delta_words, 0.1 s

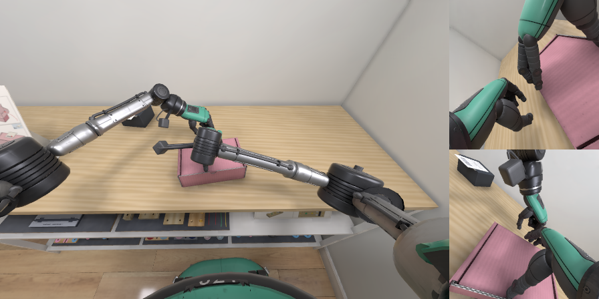R -63 394 345, -2 98 18, -8 -18 98, 96, tips 15 -20 120, 21 105 124, 4 106 125, -13 103 122, -28 103 103. L -78 414 464, 13 98 15, -99 15 -9, 17, tips 15 -25 124, 15 -69 126, 6 -43 74, -10 -40 66, -22 -39 60. Base. Head -4 43. Camera 486, 0 74 67, 100 -1 0

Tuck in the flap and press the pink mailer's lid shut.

R down 3 near 10 tipnear 3 tipright 1t500499499i500501500m500501500r500503500l500502499 L right 0t500499500i500500500m500500499r500500500l501500500 B500500500 E501500
